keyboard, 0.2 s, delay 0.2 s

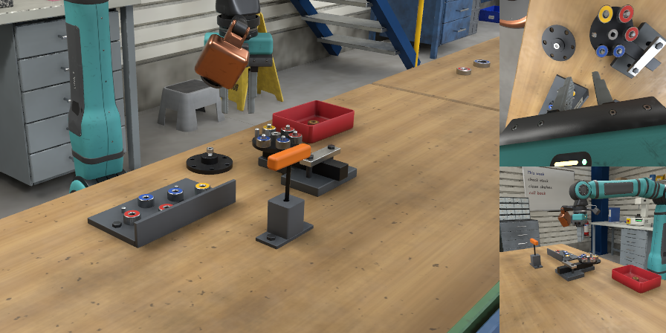R -15 351 1131, 0 100 1, 100 0 3, 33. Camera 483, 1 38 93, 100 -1 0

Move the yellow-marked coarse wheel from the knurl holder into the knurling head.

> a17 f21 s28 e4
